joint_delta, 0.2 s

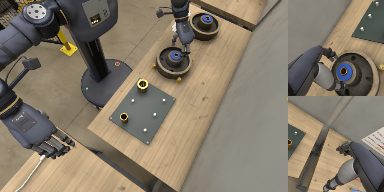R joints 73 83 -38 108 -95 91 -158, 462 -439 1112, 0 0 -100, 100 0 0, 96, tips 15 -12 123, 21 106 124, 4 106 125, -13 107 122, -28 104 102. L joints 85 59 -75 126 67 -74 48, 489 177 976, 0 0 -100, -94 34 0, 68, tips 15 -6 125, 24 -89 126, 6 -89 126, -10 -40 60, -21 -39 54. Torso joints 627. Camera 689 -343 1581, -23 32 -92, 74 67 5

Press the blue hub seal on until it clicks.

R491508496506502486502500 L542491531485558459484503t500502500i500500500m500498500r500500504l500500503 T506
